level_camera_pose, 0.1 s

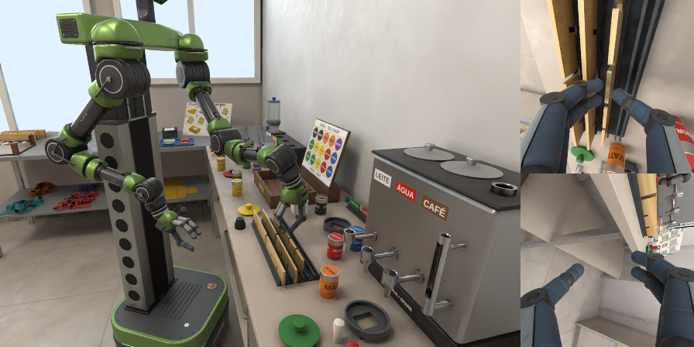R -233 572 904, 80 43 -42, 32 -89 -31, 61, tips 0 -40 145, 12 39 146, -12 39 146. L 90 506 878, -18 97 -14, 95 21 21, 12, tips 0 15 145, 12 -14 146, -12 -14 147. Base. Camera 1358, 0 34 94, 100 0 0
R442643476580543458532411469061t500500500i500500500m500500500 L523627470482597486595521521012t500500500i500500500m500500500 B500500500

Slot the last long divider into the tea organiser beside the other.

R442643476580543458532411469062t500499500 L523630469482597485595521521012t500499500
